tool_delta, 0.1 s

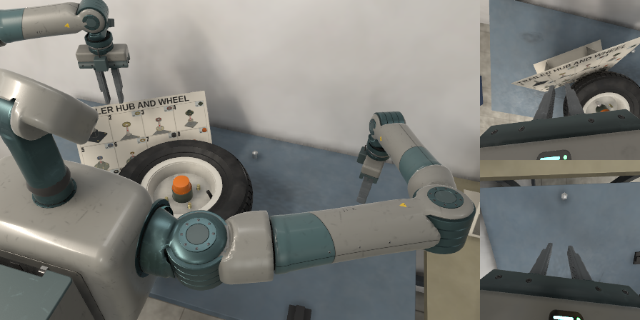R 367 946 780, 0 100 0, -46 -1 -89, 39. L -363 764 985, 0 100 0, 100 0 6, 27. Base. Camera 1086, 0 72 69, 100 -1 0

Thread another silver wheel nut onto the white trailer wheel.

R568500513500501500500 L500500500 B500500500
